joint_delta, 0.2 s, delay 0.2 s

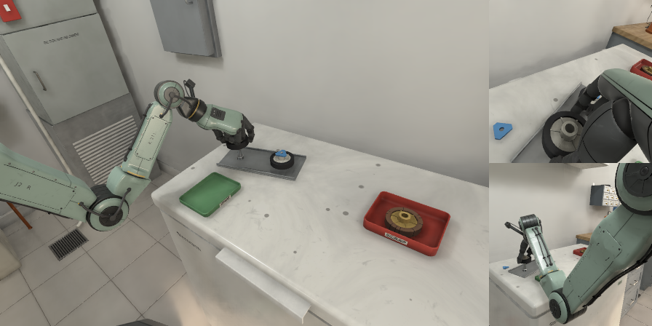R joints 28 25 110 -20 -95 54, 622 -336 81, 38 2 -93, 12 -99 3, 47, tips 19 11 149, 19 100 148, 8 54 76, -14 51 67. Torso joints 556. Camera -93 -689 547, 74 35 -58, 34 -93 -13

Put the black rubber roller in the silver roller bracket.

R503502493504497504485t501512500i501489499m500499501r500499501
